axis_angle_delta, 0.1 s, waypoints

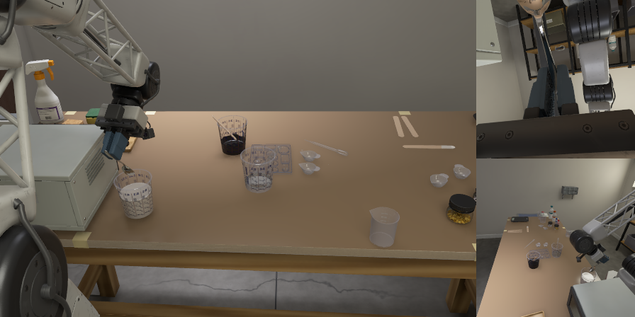R 259 318 207, -66 -46 -59, 57 -82 0, 8. Camera -41 -513 681, 53 67 -52, 77 -64 -5

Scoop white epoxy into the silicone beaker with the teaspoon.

position: 0.0 0.0 -3.3; rotation: 0.46 -0.26 -0.85 0.8; gripper: 0.0
